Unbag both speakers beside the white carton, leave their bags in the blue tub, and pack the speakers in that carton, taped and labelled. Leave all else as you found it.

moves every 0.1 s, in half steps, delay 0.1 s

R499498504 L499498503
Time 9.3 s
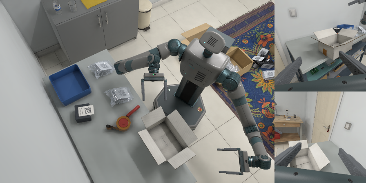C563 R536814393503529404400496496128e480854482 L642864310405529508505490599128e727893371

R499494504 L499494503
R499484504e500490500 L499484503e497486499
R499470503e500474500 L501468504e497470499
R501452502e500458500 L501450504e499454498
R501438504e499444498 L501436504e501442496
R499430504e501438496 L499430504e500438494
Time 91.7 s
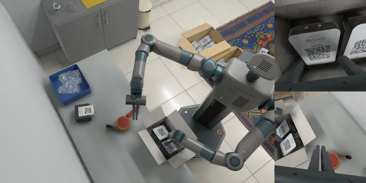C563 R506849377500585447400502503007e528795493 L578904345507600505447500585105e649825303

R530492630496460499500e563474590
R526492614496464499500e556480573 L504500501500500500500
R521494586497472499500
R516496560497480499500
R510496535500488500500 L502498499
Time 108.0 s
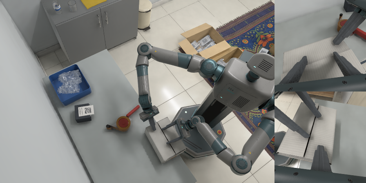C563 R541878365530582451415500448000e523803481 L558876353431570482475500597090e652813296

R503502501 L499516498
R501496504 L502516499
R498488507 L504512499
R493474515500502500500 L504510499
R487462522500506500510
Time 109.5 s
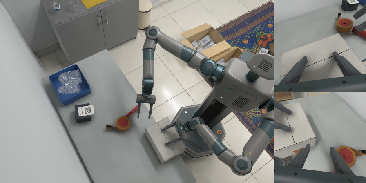C563 R520871386490577437401497512067e537791507 L558878352430570484478500597091e654815295

R430534577488576502500
R429548579488576502500
R434554575490570502500
R441554571490562502500
R454542555492548503500e501526502 Le497502503
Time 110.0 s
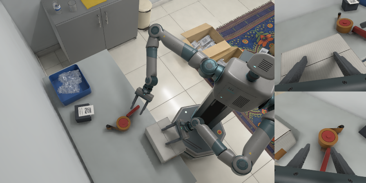C563 R507880401460573445419499558070e542792514 L558878352430570484478500597091e654815295

R469530539494534502500e503528501
R482516521498520501500e502522499
Re500512500
hold
hold
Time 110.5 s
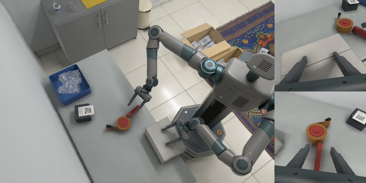C563 R501885408449571452431500573070e543796514 L558878352430570484478500597091e654815295

hold
hold
R498498494500504500500
R493498486501508497500
R482500468504514494500
R470502453507522491500
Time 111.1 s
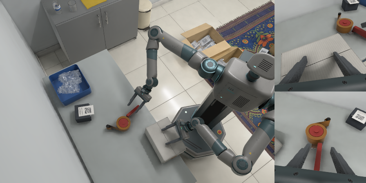C563 R500885407449572453432500574070e542796513 L558878352430570484478500597091e654815295

R459504434510530486500
R453504423512534485500
R453504423511536483500
R460502430512532485500
R470500447509526488500
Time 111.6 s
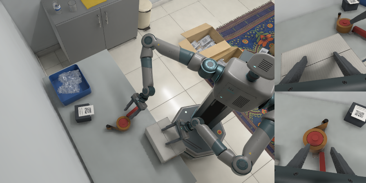C563 R492886395448579467447501585070e529798495 L558878352430570484478500597090e654815295

R480500463506518494500
R489498481503510497500
hold
hold
hold
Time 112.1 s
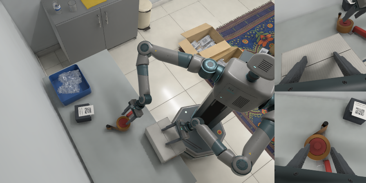C563 R487887387449583477458500591070e523799482 L558878352430570484477500597090e654815295

hold
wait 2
Re502510499
hold
Re504520505
hold
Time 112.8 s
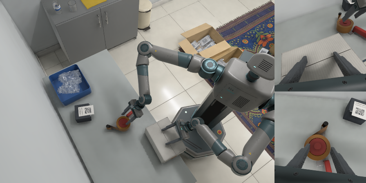C563 R487887387449583477458500591070e523800482 L558878352430570484477500597090e654815295

Re505522507
hold
Re506526504
hold
Re506528504
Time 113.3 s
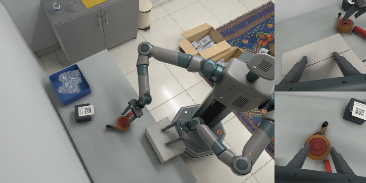C563 R487887387449583477458500591070e524803484 L558878352430570484477500597090e654815295

hold
Re505522507
Re505526502
hold
Re505526502
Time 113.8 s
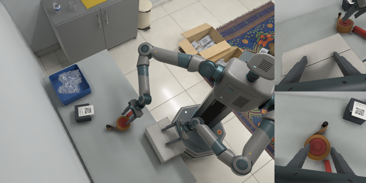C563 R487887387449583477458500591070e525807485 L558878352430570484477500597090e654815295

Re505526502
Re506528506
Re508532504
Re508532504
R502498499e509538501
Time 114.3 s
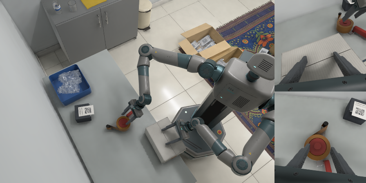C563 R487887387449583477458500591070e526812486 L558878352430570484477500597090e654815295

Re510540503
Re511544502
Re514548503
Re516554503
Re520562501
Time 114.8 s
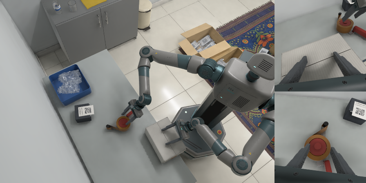C563 R487887387449583477458500591070e528819487 L558878352430570484477500597090e654815295

Re522566501
Re525572499
Re530580494
Re535588490
Re537594484
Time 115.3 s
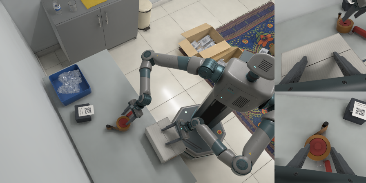C563 R487887387449583476458500591070e532831487 L558878352430570484477500597090e654815295

Re541596479
Re544598474
Re545598467
Re548596461
Re549592454
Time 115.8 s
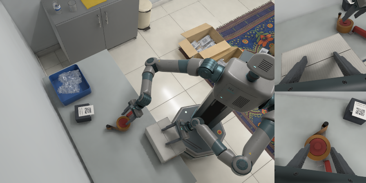C563 R487887387449583476458500591070e540849484 L558878352430570484477500597090e654815295

Re539570460
hold
hold
hold
hold
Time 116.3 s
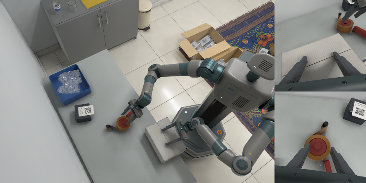C563 R487887387449583477458500591070e547862478 L558878352430570484477500597090e654815295

R506498506499498503500
R511498513498494505500
R518500527495486508500
R526502542493478511500
R533506556490470514500
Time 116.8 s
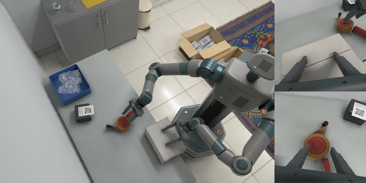C563 R489887390448581473455500589070e549862482 L558878352430570484477500597090e654815295

R540508564489466517500
R540512562489466517500
R537520555491470516500
R526536542492478513500
R517550528495484510500
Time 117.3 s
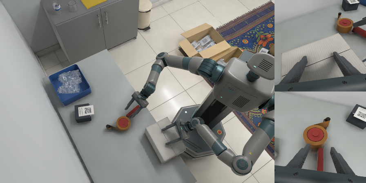C563 R496890401448573456436500577070e563859504 L558878352430570484477500597090e654815295

R505560513
R498564501
R493558492
R490548489
R490532491
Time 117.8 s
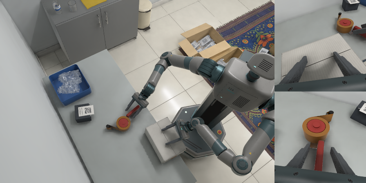C563 R496902403448571453432499574070e573863509 L558878352430570484477500597090e654815295

R495522493
R499510496
hold
hold
R503498501500500500460
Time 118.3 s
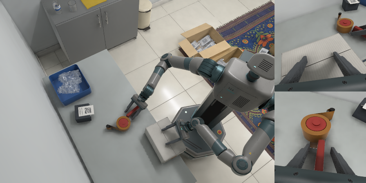C563 R495906401447571453433499574070e573865506 L558878352430570484477500597090e654815295

R503498501500500500460
R503498501500500500460
R502496499500500500468
hold
hold
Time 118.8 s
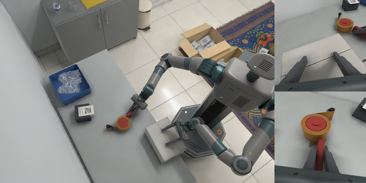C563 R495906401448571453433500574022e573865506 L558878352430570484477500597090e654815295

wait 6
R502490499
R502480499
R502460499
R500436500499500498500e469470507
R499412498501500496500e449452506
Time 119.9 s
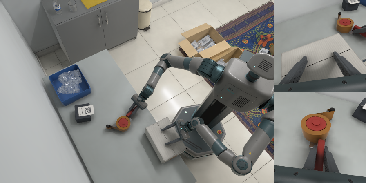C563 R495904401448572453433499574022e572864506 L558878352430570484477500597090e654815295

R499390496505500490500
R501376491507502485500
R509370484511502479500
R524376468515502476500
R539388454516502473500e377388443
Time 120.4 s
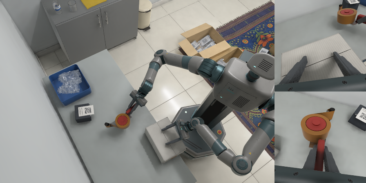C563 R494885400455578457433502574022e557851505 L558878352430570484477500597090e654815295

R542414453513502476500e395388447
R540438458510502481500e416386462 L505504502
R538456465507502485500e436394470
R535464468506502487500e445398473
R534468471506502487500e455422465
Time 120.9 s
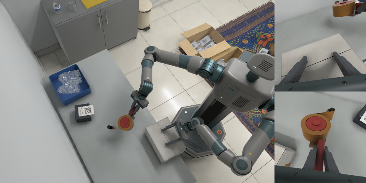C563 R501869392468589467434504575022e536828496 L558878352430570484477500597090e654815295

R533468469506504487500e463454456
R536468465505504485500e471500443
R539466460507502485500e473532427
R541464460507502485500
R544462456509500484500
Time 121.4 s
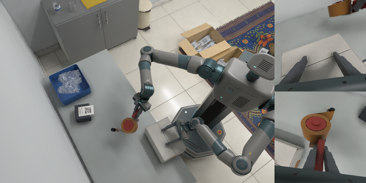C563 R508864386477593473437507577022e528821486 L558878352430570484477500597090e654815295

R551454447510502481500
R560446438513502476500
R570438430514502474500
R573434425516502473500e473490355
R576432423518502472500e471452372
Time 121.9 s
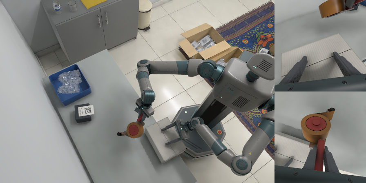C563 R518855375491598482439509579022e523829462 L558878352430570484477500597090e654815295

R578428423517502470500e470418388
R582424421518504468500e475404386
R586420415519504465500e484404385
R589418410519504465500e494406377
R590416408519504465500e504412375
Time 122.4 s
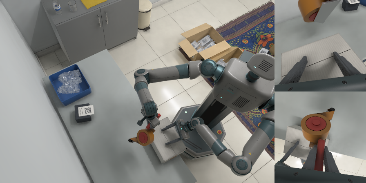C563 R533843360513599497443510581022e518816436 L558878352430570484477500597090e654815295

R592416407519504465500e513420378
R594424406521504463500e521420382
R595436404521504465500e527418388
R593454400519506465500e534420390 Le502504499
R594470396518506468500e543428389
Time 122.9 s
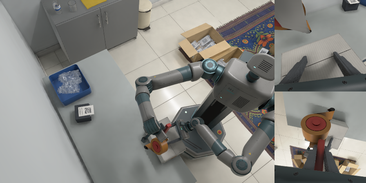C563 R551828341539591512447511584022e520799411 L558878352430570484477500597090e654815296

R595486391518506468500e551436388
R596496389519504470500e563446381
R593504394518504474500e571466379
R592512403518504479500e576494381
R588524419519504487500e576514392
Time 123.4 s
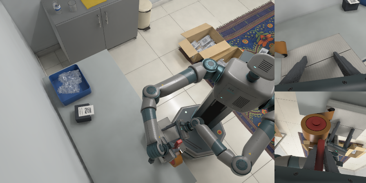C563 R569825320559578523452510587022e530787389 L558878352430570484477500597090e654815296

R584540438519504493500
R575554456520502501500
R566562470519502506500
R552564479517500506500
R538564486515500507500
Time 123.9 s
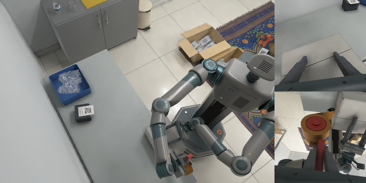C563 R584833307563571532454500589022e543791371 L558878352430570484477500597090e653815296

R526552490511500507500
R515538495
R510522498503500503500
hold
hold
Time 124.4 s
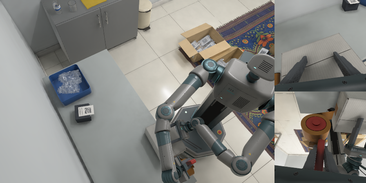C563 R589844305560571538454491589022e548795365 L558878352430570484477500597090e653815296

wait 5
R503498503
hold
hold
hold
R500506506503500501500
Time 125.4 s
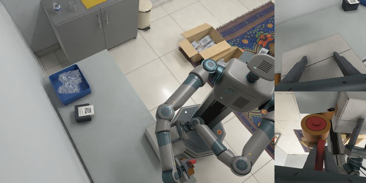C563 R590845305560571538454491588022e548796365 L558878352430570484477500597090e653815296

R500514511507500502500
R496520518
R492518524
R488512530
R486504531
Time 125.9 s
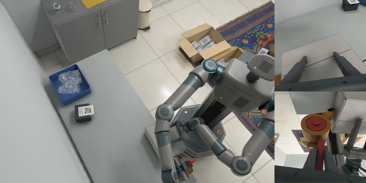C563 R589848307559570540454488588022e548797366 L558878352430570484477500597090e653815296

R489494523
R493484515
R497470510
R500456506
R499446509505500502500
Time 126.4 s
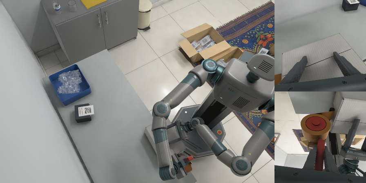C563 R587846310560570538454491588022e543798370 L558878352430570484477500597090e653815296

R498442511503500501500
R496444512
R496452512501500502500
R496462512503500501500
R497468514503500501500
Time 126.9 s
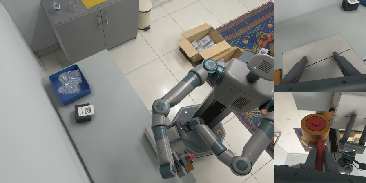C563 R586837311560571537454493589022e542793372 L558878352430570484478500597090e653815296

R494476519502500499500
R492482524500500500500
R488488530497500497500
R482492538497500497500
R474494552495500498500 L503496503
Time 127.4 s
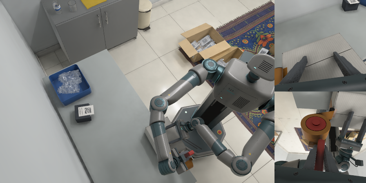C563 R585833315561571535454496589022e539791375 L558878352430570484478500597090e653815296

R466498565495500498500 L506488504
R458500579495500498500 L522480513e502484495
R459500585489500493500 L540476524e505484492
R454498591479500489500 L569478532e511494490
R451498601474500486500 L590486537e515502488
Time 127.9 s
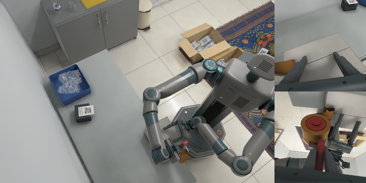C563 R578832328564571531454503589022e529791389 L561876354431570484478500597090e653813295

R447500611471498485500 L593492532
R444502616471498485500 L584496521
R441504619471500485500 L560498502
R441508619471500485500 L541498485
R441510619471500485500 L527498475
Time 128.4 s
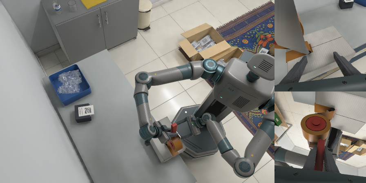C563 R567831349571568517456525586022e518796419 L577875358431570484478500597090e657815293

R443514619471500485500 L520498474
R443516619471500485500 L516498475
R442518617471500485500e507512642 L513498478
R442522617472498487500e515504639 L504498482
R444524614474500486500 L490498484
